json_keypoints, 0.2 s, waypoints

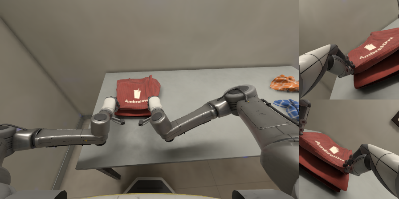R 568 -9 887, 48 5 -88, 87 9 48, 0, tips 17 43 135, 30 54 136, 8 56 137, -11 51 131. L 564 205 886, 48 3 -88, -88 -5 -48, 0, tips 17 -40 135, 28 -52 135, 5 -55 137, -11 -52 132. Base. Head 0 49. Camera 134 1 1444, 66 0 -75, 0 -100 0
{"right": {"points": [510.5, -15.2, 991.8, 559.3, -9.7, 881.9, 576.7, -7.8, 891.5], "thumb": [17.3, 43.5, 135.2], "index": [29.9, 53.6, 135.6], "middle": [8.1, 55.7, 137.0], "ring": [-11.3, 51.1, 131.3]}, "left": {"points": [506.9, 202.0, 991.4, 555.7, 205.0, 881.4, 573.3, 206.0, 891.1], "thumb": [16.6, -39.6, 135.4], "index": [28.3, -52.1, 135.1], "middle": [4.6, -54.5, 137.0], "ring": [-11.3, -51.6, 131.7]}, "base": [0.0, 0.0, 0.000], "head": [-0.001, 0.849]}

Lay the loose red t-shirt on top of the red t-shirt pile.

{"right": {"points": [508.2, -14.5, 988.0, 556.9, -9.0, 878.0, 574.3, -7.1, 887.7], "thumb": [21.2, 73.3, 122.2], "index": [21.0, 38.1, 128.5], "middle": [6.2, 45.5, 131.1]}, "left": {"points": [504.5, 201.8, 987.9, 553.3, 204.7, 877.9, 570.9, 205.7, 887.5], "thumb": [20.6, -69.5, 123.4], "index": [21.2, -38.5, 129.0], "middle": [5.5, -45.4, 131.3]}, "base": [0.2, -0.1, 0.001], "head": [0.000, 0.849]}
